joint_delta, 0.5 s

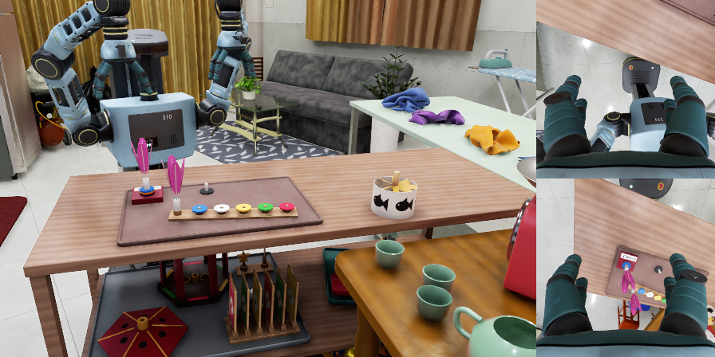R joints 160 19 -129 62 -31 115 123, 407 -172 1122, 0 0 -100, 0 100 0, 112, tips 19 -66 131, 19 66 131, -19 66 131, -19 -66 131. L joints 170 21 -135 70 -25 115 -57, 363 181 1135, 0 0 -100, 0 -100 0, 112, tips 19 66 131, 19 -66 131, -19 -66 131, -19 66 131. Torso joints 459. Base. Camera 1592 -437 1332, -79 48 -37, 52 85 0

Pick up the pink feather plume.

R497498500497499500499500 L497499499498499500499500
